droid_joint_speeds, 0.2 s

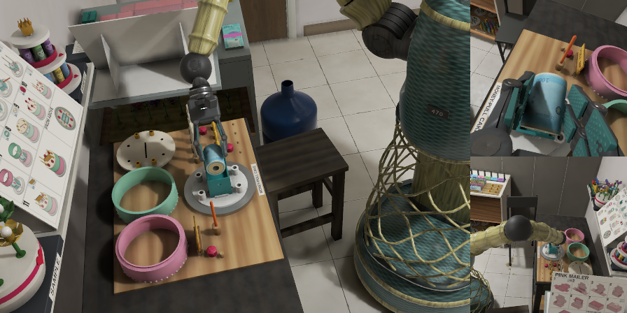R joints 168 45 -13 118 14 -27 87, 664 -409 149, 46 54 -71, 76 -65 0, 49. Torso joints 519. Camera 1337 366 1104, -50 -52 -69, -64 76 -11

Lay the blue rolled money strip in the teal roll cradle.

[-0.07, 0.07, 0.02, 0.02, -0.01, 0.08, -0.06, 0.65, 0.000]
